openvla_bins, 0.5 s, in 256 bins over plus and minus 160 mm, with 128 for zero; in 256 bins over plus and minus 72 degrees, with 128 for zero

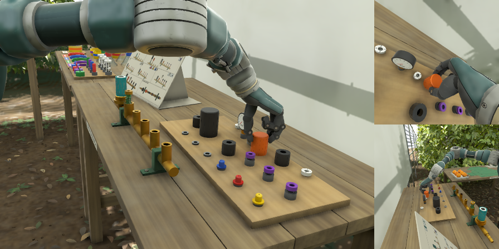R 185 31 835, -4 94 34, 98 -3 21, 34, tips 15 21 124, 24 71 125, 6 71 125, -10 41 63, -22 39 57. Base. Camera 369, 4 -94 -34

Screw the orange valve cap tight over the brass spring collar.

108 88 125 129 108 121 51 127 129 127 128 126 128 128 127 127 128 128 124 128 128 125 128 128 128
